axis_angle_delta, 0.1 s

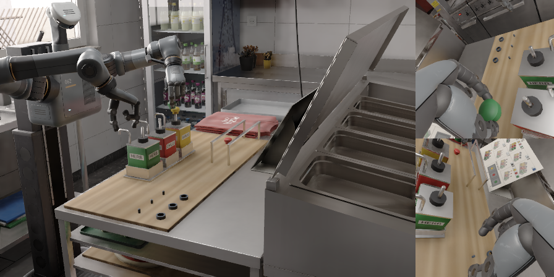R 547 -288 241, -1 -3 -100, 59 81 -3, 28, tips 16 16 124, 26 77 125, 6 44 75, -13 40 67. L 544 19 245, -1 1 -100, -64 77 1, 16, tips 16 -23 123, 25 -68 125, 6 -45 63, -14 -43 56. Base. Camera 1389 -1451 649, -41 86 -31, 90 43 -2

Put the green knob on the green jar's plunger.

right position: 0.0 0.0 0.0; gripper: 2.8; thumb: 0.0 0.0 0.0; index: -0.1 0.0 0.0; middle: 0.0 0.0 -0.1; ring: 0.0 0.0 0.0
left position: -1.0 -5.0 0.4; rotation: -0.78 -0.61 -0.14 0.2; gripper: 0.1; thumb: 0.2 -1.0 -0.2; index: -0.1 1.0 -0.3; middle: 0.0 0.0 0.0; ring: 0.0 0.0 0.0
base: 0.0 0.0 0.0
